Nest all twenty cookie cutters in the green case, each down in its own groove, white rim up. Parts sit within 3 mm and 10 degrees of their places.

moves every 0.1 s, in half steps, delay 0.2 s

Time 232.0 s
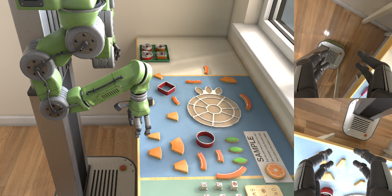C537 R496692452500600500464500593053t518466646i518535646m482535646r482465647e424655443 L449692591500600500590500543071t519543647i518457647m482457647r482543647e456651519

hold
hold
hold
hold
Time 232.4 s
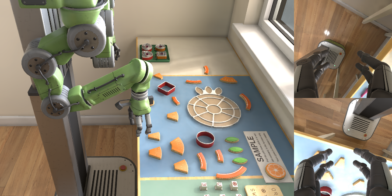C537 R496692454500600500465500594053t518466646i518535646m482535646r482465647e424655444 L450693593500600499591501542071t519543647i518457647m482457647r482543647e456651519

hold
hold
L507502514500498500500t500501500i500499500m500499500r500502500
L517502526t500507500i500493500m500493500r500507500
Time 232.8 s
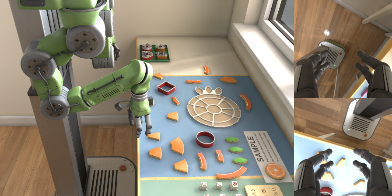C537 R496692453500600500465500594053t518466646i518535646m482535646r482465647e424655444 L449692592500600500591500542071t519543647i518457647m482457647r482543647e456651519

L531504544500496500500t500510500i500490500m500490500r500510500
L543504561500494500500i500492500m500492500
L557502583500492500500
L566502595500492500500t500501500
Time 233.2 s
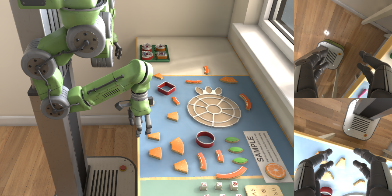C537 R496692453500600500465500594053t518466646i518535646m482535646r482465647e424655444 L454693599500600499590501545086t519551647i518449647m482449647r482550647e453653528

L577502604502492498500e510500609
L589502605502494498500
Re500502500 L604502592502494498500e530488601
L616502574502492498500
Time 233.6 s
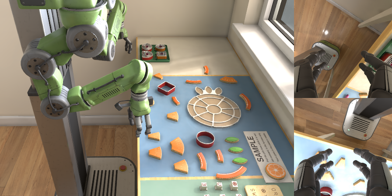C537 R496692453500600500465500594053t518466646i518535646m482535646r482465647e424655444 L469694619499600499587501550090t519553647i518447647m482447647r482553647e455654551

L627500544502492498500
L637500513502494498500
L636500480503494497500
L632498454503492497500
